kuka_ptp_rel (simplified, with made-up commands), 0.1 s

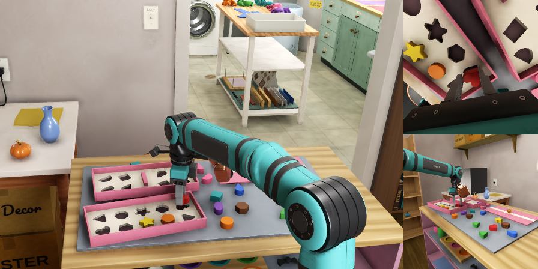R joints -28 7 94 0 79 128, 652 318 56, 0 0 -100, 99 -17 0, 36. Base. Camera -559 338 852, 90 -5 -44, -4 -100 4

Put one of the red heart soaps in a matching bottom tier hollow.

PTP_REL {A1 0.00, A2 0.03, A3 -0.06, A4 0.00, A5 0.02, A6 0.00}
GRIP(28.6)
